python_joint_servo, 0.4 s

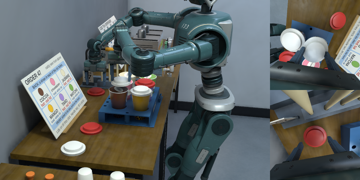R joints 93 25 -118 71 -78 67 -37, 554 -171 60, 0 -1 -100, -98 17 0, 83. L joints 85 36 -79 112 -91 100 -20, 403 114 194, 0 2 -100, 99 -10 0, 67. Torso joints 451. Base. Camera 325 1662 769, 1 -93 -38, -100 -1 1
right.servo_j([1.631, 0.437, -2.053, 1.247, -1.367, 1.165, -0.642])
right.gripper.move(0.083)
left.servo_j([1.486, 0.623, -1.386, 1.958, -1.586, 1.739, -0.345])
left.gripper.move(0.067)
torso.move(0.451)
base.move(0.000, 0.000, 0.000)

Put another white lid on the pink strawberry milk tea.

right.servo_j([1.635, 0.438, -2.051, 1.250, -1.365, 1.169, -0.640])
left.servo_j([1.511, 0.415, -1.431, 1.865, -1.592, 1.712, -0.302])
left.gripper.move(0.065)
torso.move(0.449)
